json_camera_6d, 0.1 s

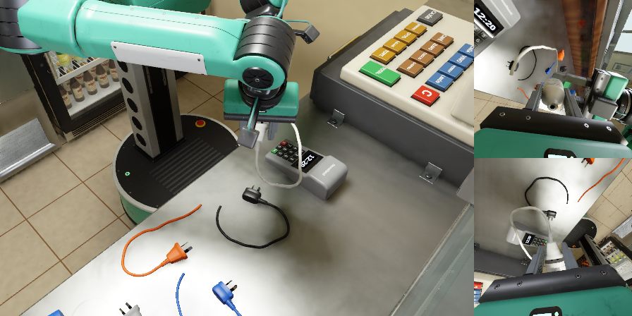R 37 -46 717, 0 43 91, -100 -5 3, 35. L 40 -91 731, -4 99 -9, -3 -9 -100, 41. Camera 712, 0 -66 -75
{"right": {"position": [0.037, -0.046, 0.717], "rotation": [-0.058, 0.904, -0.424, -0.998, -0.051, 0.027], "gripper": 0.035}, "left": {"position": [0.040, -0.091, 0.731], "rotation": [0.999, 0.040, -0.035, -0.031, -0.092, -0.995], "gripper": 0.041}}

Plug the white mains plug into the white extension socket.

{"right": {"position": [0.038, -0.058, 0.719], "rotation": [-0.053, 0.908, -0.415, -0.999, -0.046, 0.027], "gripper": 0.025}, "left": {"position": [0.039, -0.082, 0.730], "rotation": [0.999, 0.040, -0.034, -0.030, -0.094, -0.995], "gripper": 0.031}}
